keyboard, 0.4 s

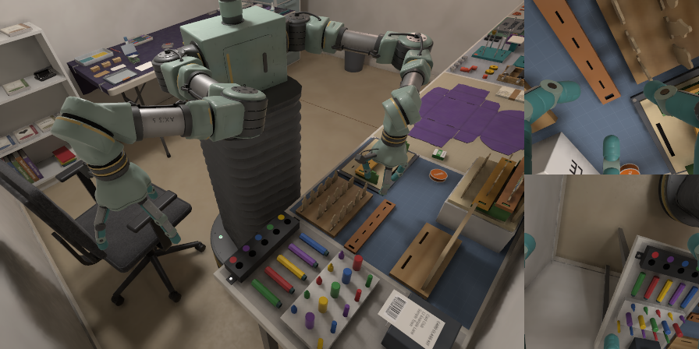R -282 473 379, 0 100 0, 85 0 53, 142, tips 0 -82 147, 71 41 147, -71 41 147. L 295 651 633, -1 100 1, -74 -2 68, 67, tips 0 42 147, 35 -20 147, -36 -21 146. Base. Camera 781, -6 68 73, 100 9 0

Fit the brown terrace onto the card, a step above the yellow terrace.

R> a1 L> a15 f64 s47 e1
